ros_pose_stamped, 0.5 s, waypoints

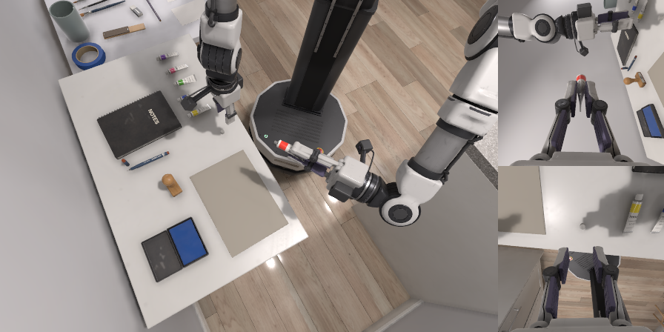R 509 -251 109, 0 0 -100, -59 -81 0, 34. L 627 -49 240, -21 -98 -1, 16 -3 -99, 11. Camera 875 -103 753, -35 -6 -94, -29 96 5
right_pose: {position: {x: 0.5094, y: -0.2514, z: 0.1090}, orientation: {x: 0.950, y: -0.312, z: 0.000, w: 0.000}}
right_gripper: {position: 0.0339}
left_pose: {position: {x: 0.6267, y: -0.0492, z: 0.2403}, orientation: {x: -0.132, y: -0.698, z: 0.704, w: 0.017}}
left_gripper: {position: 0.0110}

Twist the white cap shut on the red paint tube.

right_pose: {position: {x: 0.4955, y: -0.2529, z: 0.0710}, orientation: {x: 0.986, y: -0.166, z: -0.002, w: -0.001}}
left_pose: {position: {x: 0.6265, y: -0.0502, z: 0.2404}, orientation: {x: -0.132, y: -0.698, z: 0.704, w: 0.018}}
left_gripper: {position: 0.0099}
